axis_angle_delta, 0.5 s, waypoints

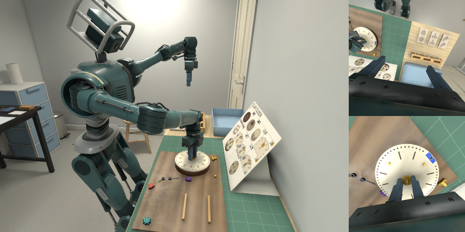R 461 -82 861, 0 0 -100, 55 83 -1, 23. L 419 225 1158, 0 0 -100, 0 100 0, 110. Base. Camera 490 -903 1420, -13 91 -39, 99 14 -1

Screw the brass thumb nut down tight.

right rotation: 0.00 0.00 -1.00 67.2; gripper: 1.3
left position: 0.0 0.0 0.0
base: 0.0 0.0 0.0
